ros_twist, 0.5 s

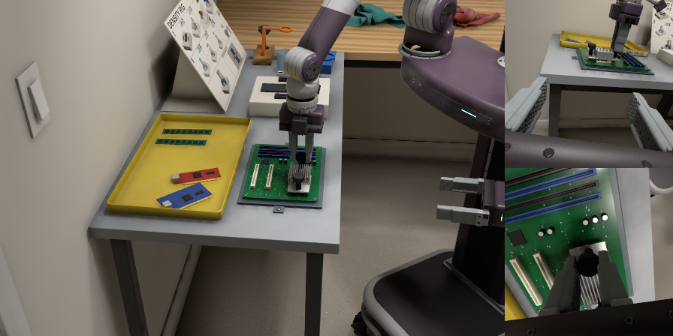R 479 -99 868, 1 1 -100, -78 62 0, 24. L 316 195 874, 70 -71 -7, -71 -70 -2, 94. Base. Camera 1089 894 1609, -36 -75 -55, -89 46 -3

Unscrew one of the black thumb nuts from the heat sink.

right_twist: {linear: {x: 0.000, y: 0.001, z: 0.000}, angular: {x: -0.02, y: 0.00, z: 2.21}}
right_gripper: {position: 0.000}
left_twist: {linear: {x: 0.000, y: 0.000, z: 0.000}, angular: {x: 0.00, y: 0.00, z: 0.00}}
left_gripper: {position: 0.094}
cmd_vel: {linear: {x: 0.000, y: 0.000}, angular: {z: 0.000}}
